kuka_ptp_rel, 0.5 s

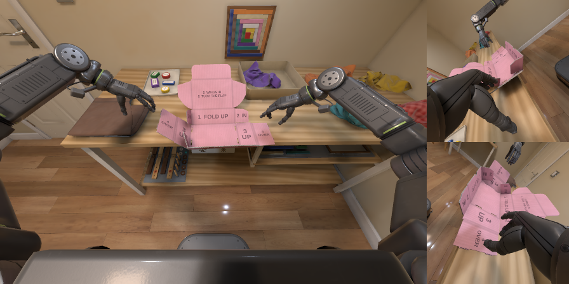R joints 71 56 -65 81 109 -72 -54, 558 -261 891, 1 3 -100, 28 96 3, 46, tips 25 27 104, 21 105 96, 3 67 105, -13 68 104, -27 68 93. L joints 88 60 -81 82 122 -76 -60, 536 270 953, 1 -5 -100, -16 98 -5, 81, tips 12 11 103, 18 -89 104, 4 -89 106, -10 -90 102, -23 -87 86. Torso joints 629. Base. Head 0 52. Camera 129 0 1292, 61 0 -79, 0 -100 0

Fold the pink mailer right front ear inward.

R: GRIP(0.2)
R: SET_thumb({thumb_x 0.4, thumb_y 28.9, thumb_z -26.0})
R: SET_index({index_x 1.1, index_y 11.2, index_z -10.4})
R: SET_middle({middle_x 0.5, middle_y -20.2, middle_z -10.9})
R: SET_ring({ring_x 3.1, ring_y -22.5, ring_z -9.6})
R: SET_little({little_x 7.6, little_y -21.4, little_z -2.5})
L: GRIP(80.5)
